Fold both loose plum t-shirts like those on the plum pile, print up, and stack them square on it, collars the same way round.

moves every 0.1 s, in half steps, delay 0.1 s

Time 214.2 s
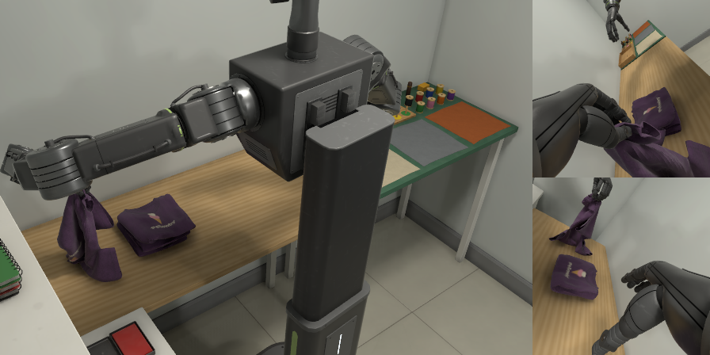C536 R491722603479598498403479491081t513490603i518589604m504590605r489590602l477588585e595694610 L394722531512598517442521421000t513464603i518452605m503452605r489456602l477455591e416654456

R534488539498496523500e559452498 L477374511515486490500
R534488539496498524500e555450498 L479372512516486492500
R534488537496500524500 L482372513516484492500
R531488536497500526500 L484374512516484492500
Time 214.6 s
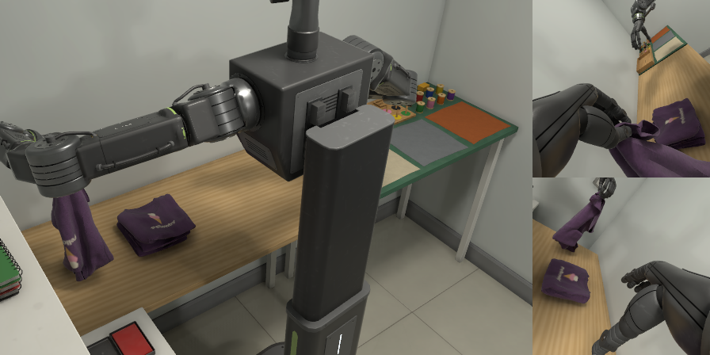C536 R496720609467594496406467489081t513490603i518589604m504590605r489590602l477588585e605686610 L389702533515596525450529419000t513464603i518452605m503452605r489456602l477455591e417649453

R529488532497500526500 L484376512516484492500
R527488532499500525500 L486380511515486490500
R526490530497502521500 L489384510514488491500
R523492529497502521500 L492390511514488493500
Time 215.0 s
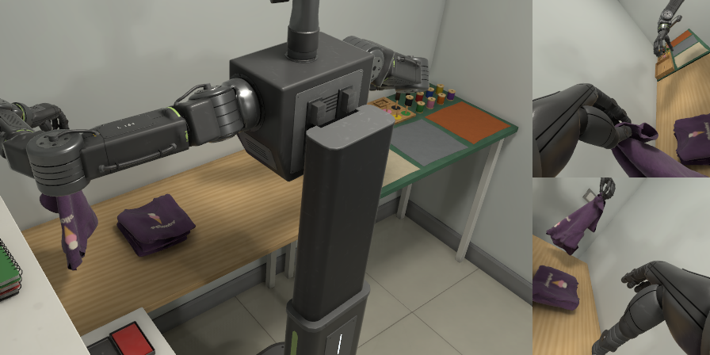C536 R500718614454589494412454489081t513490603i518589604m504590605r489590602l477588585e612677611 L387683535517592534458538417000t513464603i518452605m503452605r489456602l477455591e419646450

R519492526498502519500e518498482 L495396509513488494500
R518492523498502519500e516514474 L497404508513488494500
R514492515500502513500 L499426507511492495500
R511496508500500509500
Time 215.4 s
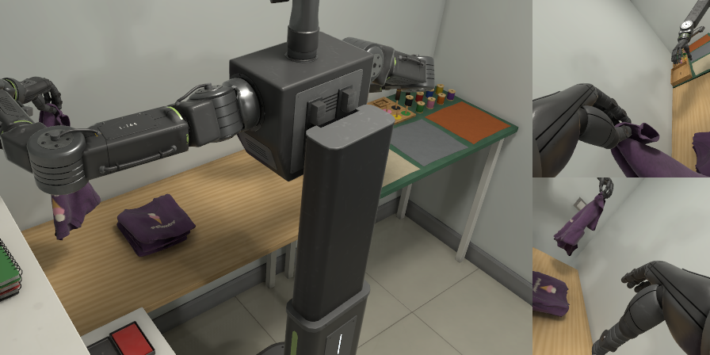C536 R502716618447584494416446491081t513490603i518589604m504590605r489590602l477588585e615675609 L386669537517590541464544418000t512464603i518452605m503452605r489456602l477455591e419644449

L501478502504498498500
L502492499
hold
R502498499
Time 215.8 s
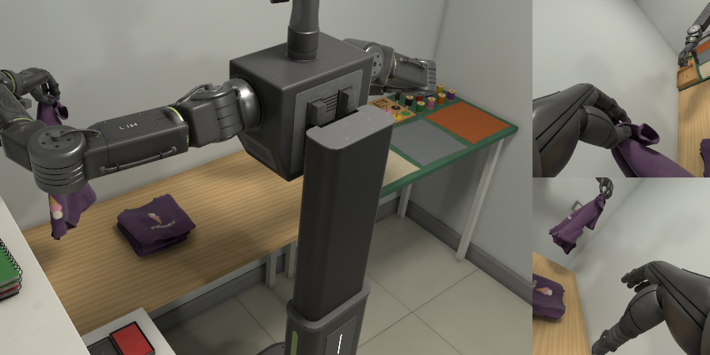C536 R503716619443582494418443491081t513490603i518589604m504590605r489590602l477588585e616677607 L385663538518588544467547418000t512464603i518452605m503452605r489456602l477455591e419644449

hold
hold
hold
hold
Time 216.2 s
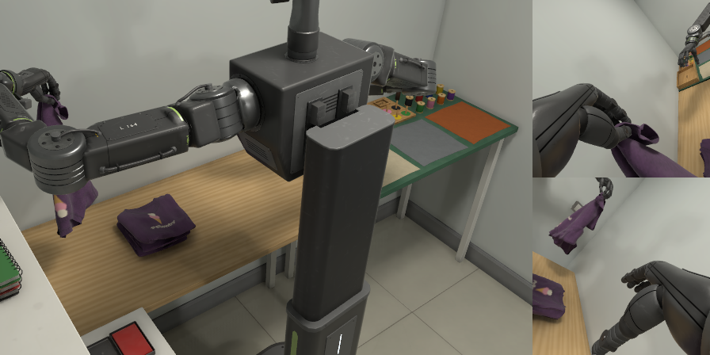C536 R503716619443582494418443491081t513490603i518589604m504590605r489590602l477588585e616677607 L385663537518588544467547418000t512464603i518452605m503452605r489456602l477455591e419644449

hold
hold
hold
hold
